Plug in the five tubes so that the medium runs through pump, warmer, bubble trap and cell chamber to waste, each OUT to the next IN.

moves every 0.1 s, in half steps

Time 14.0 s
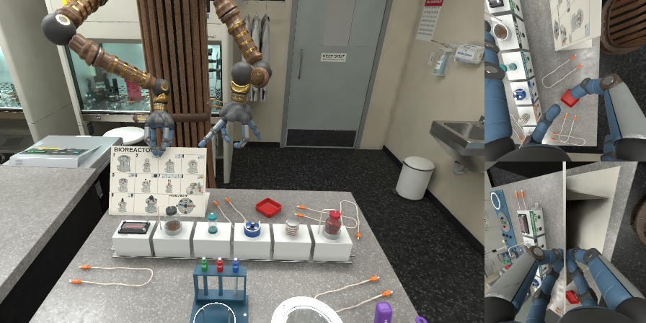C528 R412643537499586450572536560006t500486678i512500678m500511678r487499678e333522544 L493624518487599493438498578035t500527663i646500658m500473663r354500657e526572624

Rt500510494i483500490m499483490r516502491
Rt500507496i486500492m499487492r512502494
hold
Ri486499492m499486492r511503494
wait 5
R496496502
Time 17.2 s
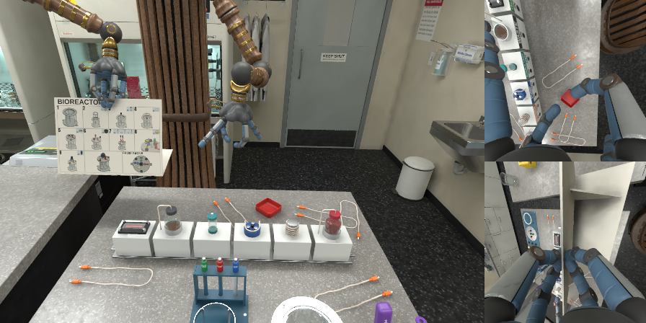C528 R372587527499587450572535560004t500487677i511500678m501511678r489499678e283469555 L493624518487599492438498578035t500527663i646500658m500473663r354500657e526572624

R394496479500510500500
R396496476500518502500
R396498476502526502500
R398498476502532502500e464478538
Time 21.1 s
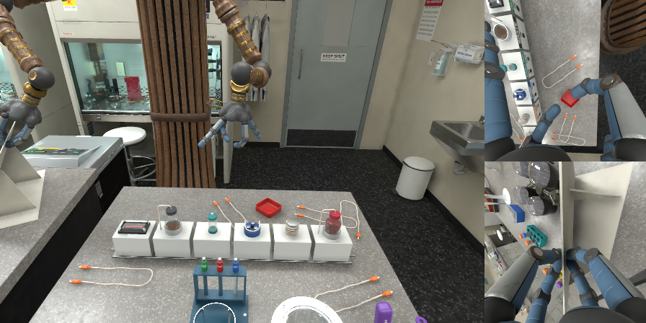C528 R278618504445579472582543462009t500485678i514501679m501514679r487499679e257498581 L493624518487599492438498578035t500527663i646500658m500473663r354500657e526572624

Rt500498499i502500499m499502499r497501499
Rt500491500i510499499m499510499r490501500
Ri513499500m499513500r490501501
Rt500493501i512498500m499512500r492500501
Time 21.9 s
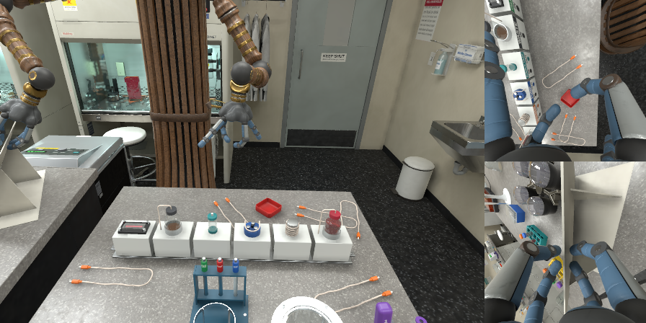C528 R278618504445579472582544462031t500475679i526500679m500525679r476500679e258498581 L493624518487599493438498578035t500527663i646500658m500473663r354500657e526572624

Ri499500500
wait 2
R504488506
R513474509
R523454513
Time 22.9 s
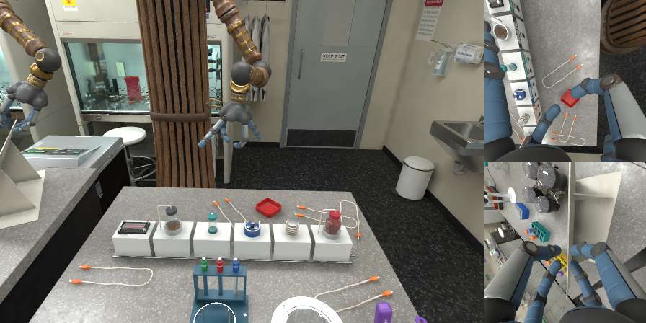C528 R288600508446579470583544465030t500475679i525500679m500525679r476500679e256487581 L493624518487599493438498578035t500527663i646500658m500473663r354500657e526572624

R555444515500472504500
R555460511500466506500e509462485
R553472509500466506500e517468479
R550480505500466508500
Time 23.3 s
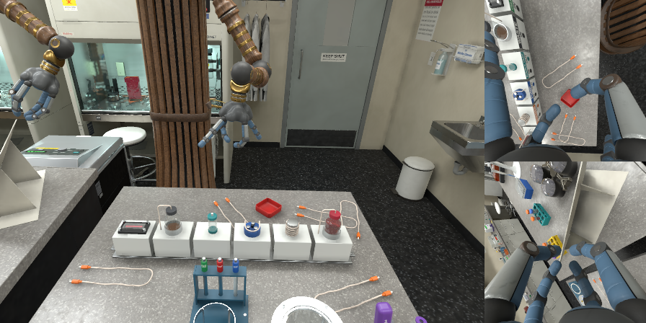C528 R301591510451577458587547486030t500475679i525500679m500525679r476500679e257478579 L493624518487599493438498578035t500527663i646500658m500473663r354500657e526572624

R550486505499466508500
R550490503499466508500
R546494503499466510500
R546496501497468510500
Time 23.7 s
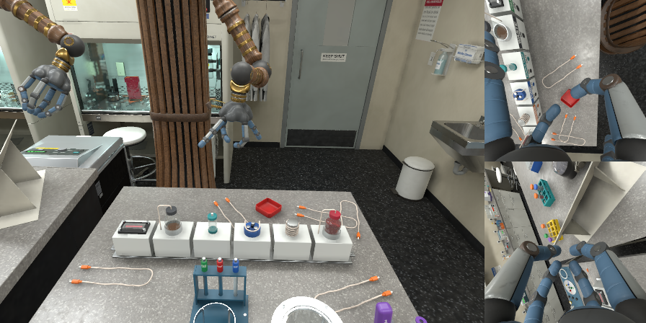C528 R312588510459573445584554508030t500475679i525500679m500525679r476500679e261475575 L493624518487599493438498578035t500527663i646500658m500473663r354500657e526572624

R544498503497468510500
R544498503497468512500
R544498501495468514500e513520485
R546496501493468514500e509528489
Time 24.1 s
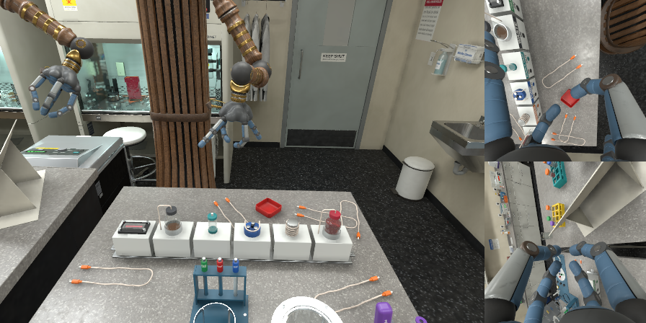C528 R322588510467568434574562526030t500475679i525500679m500525679r476500679e264476570 L493624518487599493438498578035t500527663i646500658m500473663r354500657e526572624

R544498503493470514500e509524487
R544496501493470514500e509528491
R546498501493470514500e504538498
R548496501491470517500e506544498
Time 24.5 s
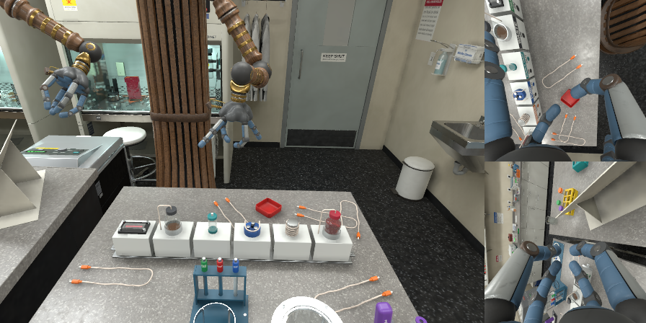C528 R331587509475562425561570537030t500475679i525500679m500525679r476500679e266483569 L493624518487599493438498578035t500527663i646500658m500473663r354500657e526572624

R550496501491470519500e508542496
R552498501491472517500e510544495
R554498501489474517500e521532483
R554496501489476517500e534518470
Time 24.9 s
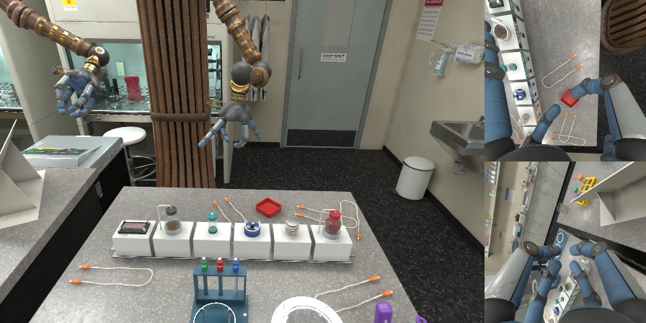C528 R345586508486553416539581544030t500475679i525500679m500525679r476500679e269491567 L493624518487599493438498578035t500527663i646500658m500473663r354500657e526572624

R552496501491480515500e528518474
R544498499493486510500e515534491
R534498500495490508500e508532498
R522498503496494504500
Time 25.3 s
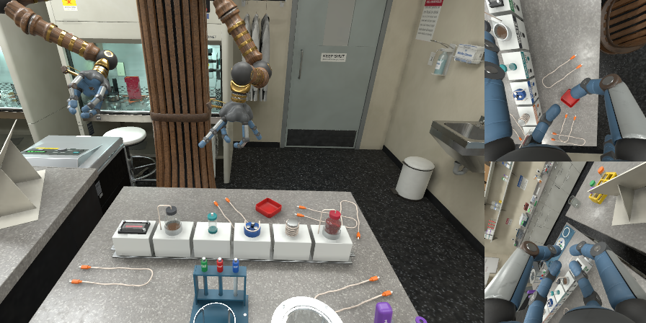C528 R355586508491547412526586543030t500475679i525500679m500525679r476500679e274497564 L493624518487599493438498578035t500527663i646500658m500473663r354500657e526572624

hold
R500498504500498500500
hold
hold
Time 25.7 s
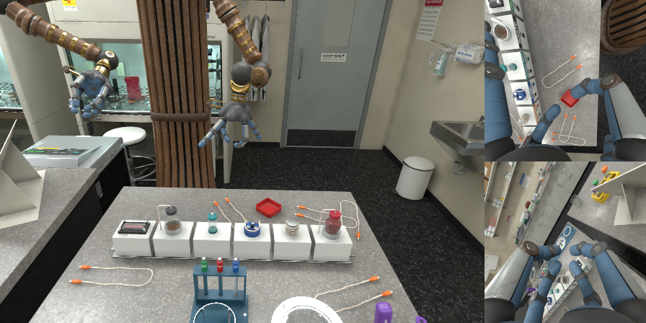C528 R356586508492546412525587543030t500475679i525500679m500525679r476500679e274497563 L493624518487599493438498578035t500527663i646500658m500473663r354500657e526572624

hold
hold
R498500502
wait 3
R500500502 L500500502
R500508502e500510500 L500508502e502506494
R500518502e500520500 L498518504e502518494
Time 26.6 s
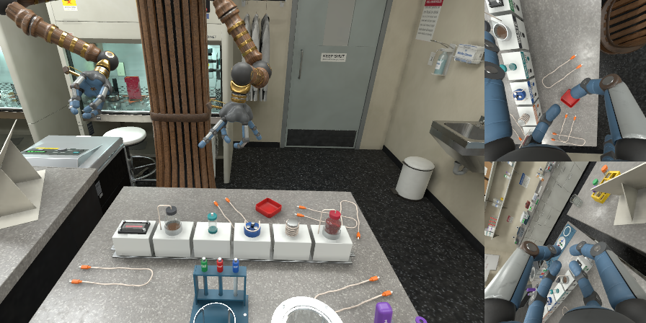C528 R356586508492546412525587543030t500475679i525500679m500525679r476500679e274498563 L493625518487599492438498578035t500527663i646500658m500473663r354500657e526573624

R498526502e500530500 L498526504e500528494
R498534502e502536500 L500534502e500534494
R500544504e504544498 L500544502e500538494
R500548504e504548498 L498548502e498542496
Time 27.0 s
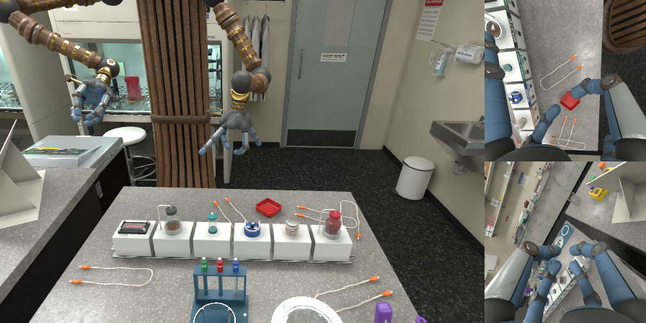C528 R356595508492547412525587544030t500475679i525500679m500525679r476500679e274506563 L493634518487599493438498578035t500527663i646500658m500473663r354500657e526580624

R500544502e502546500 L498544502e498542494
R498542502e502544500 L500542502e500540494
R498540502e502540498 L500540502e500540494
R498540502e502540498 L500540504e500540494
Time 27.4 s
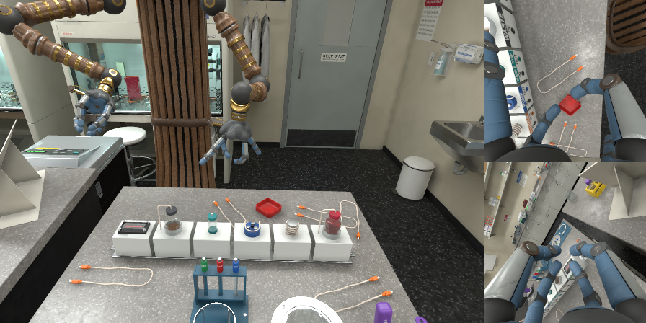C528 R356605508492546412525587543030t500475679i525500679m500525679r476500679e274516563 L493644518487599493438498578035t500527663i646500658m500473663r354500657e525590625

R500538502e502540498 L498536504e502538494
R500538504e502540500 L498538502e502538494
R500536504e500540500 L500536502e501538492
R498538502e500540500 L500538502e500540494
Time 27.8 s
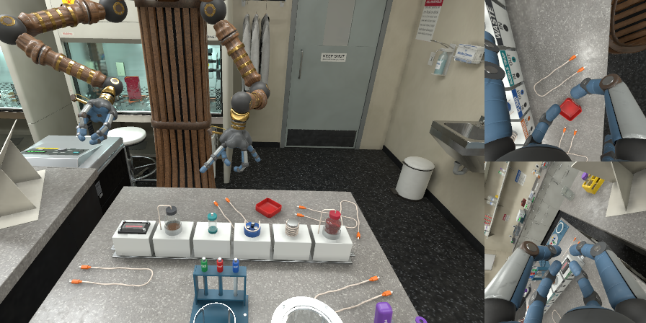C528 R356614508492546412525587544030t500475679i525500679m500525679r476500679e274525563 L493653518487599493438498578035t500527663i646500658m500473663r354500657e525599625

R498540502e502540498 L500540502e500540494
R500542502e502542498 L498542502e500540494
R500538502e502540498 L498538502e502538494
R500538502e502540500 L500536502e502538494
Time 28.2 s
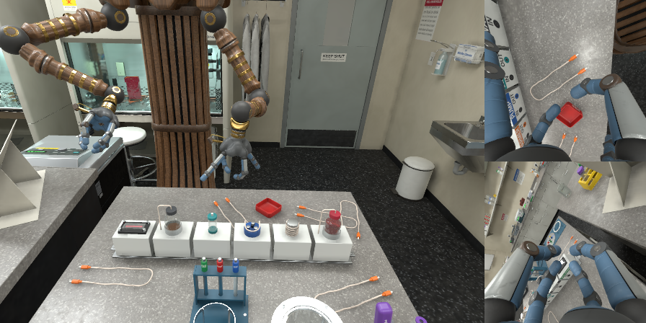C528 R356623508492546412525587543030t500475679i525500679m500525679r476500679e274534563 L493662518487599493438498578035t500527663i646500658m500473663r354500657e525608624

R498538502e500540500 L500538502e500538494
R498538504e500540500 L500538502e500538494
R500538504e502540498 L500538504e500538496
R500538502e502540498 L500538504e502538496
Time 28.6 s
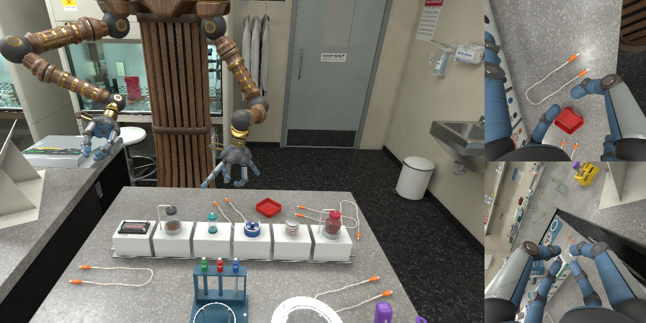C528 R356632508492546412525587543030t500475679i525500679m500525679r476500679e274543563 L493671518487599493438498578035t500527663i646500658m500473663r354500657e525617625

R500538502e502540498 L498538502e502538494
R498538502e502540498 L498538502e500538494
R498536502e500538500 L500536502e500538494
R500532502e500534500 L500530502e504536494
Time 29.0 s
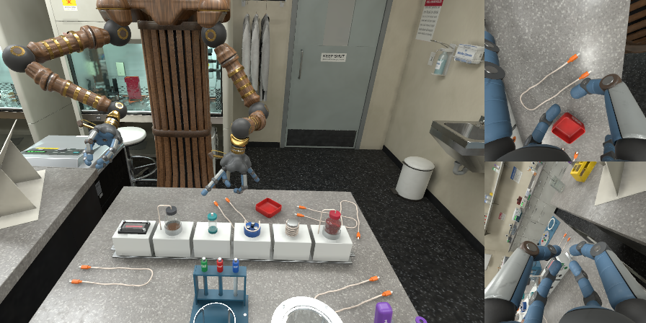C528 R356641508492546412525587543030t500475679i525500679m500525679r476500679e274552563 L493680518487599493438498578035t500527663i646500658m500473663r354500657e525626625

R500522502e500528498 L498522502e505532492
R500512502 L500512502e503518492
hold
hold
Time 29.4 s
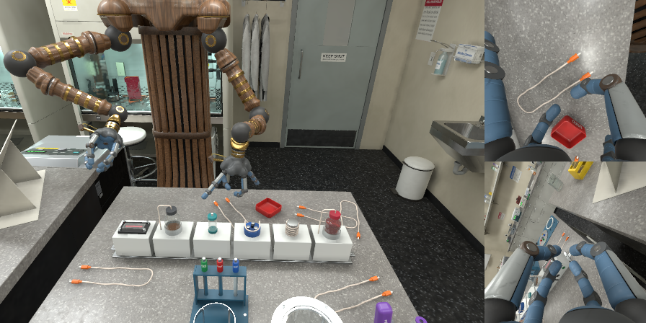C528 R356644508492546412525587543030t500475679i525500679m500525679r476500679e274556563 L493683518487599492438498578035t500527663i646500658m500473663r354500657e526630624

hold
hold
L494500504500506498500
L490502505498516498500
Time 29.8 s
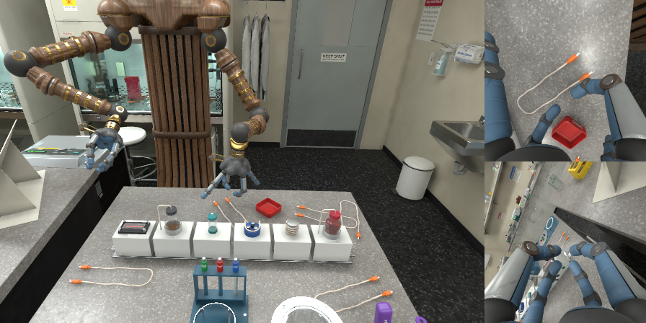C528 R356644508492547412525587544030t500475679i525500679m500525679r476500679e274556563 L492683519488599493441499581035t500527663i646500658m500473663r354500657e526630624

L488502507498524496500
L486502507498528496500
L486502507498532496500
L486502507498534496500
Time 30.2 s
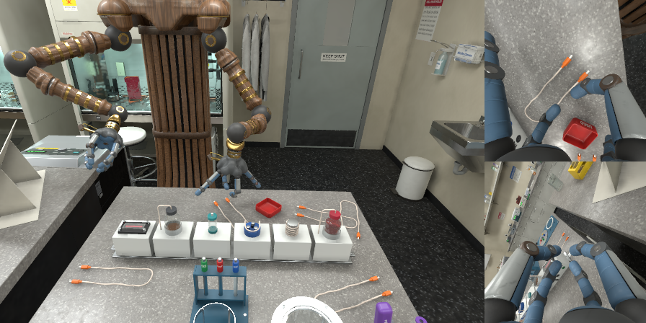C528 R356644508492547412525587544030t500475679i525500679m500525679r476500679e274556563 L490684520489599494461502592035t500527663i646500658m500473663r354500657e529628623

L488502507498536496500
L488502507498536496500e523480485
L488500507498536496500e523478483
L488502507498536496500e519480483
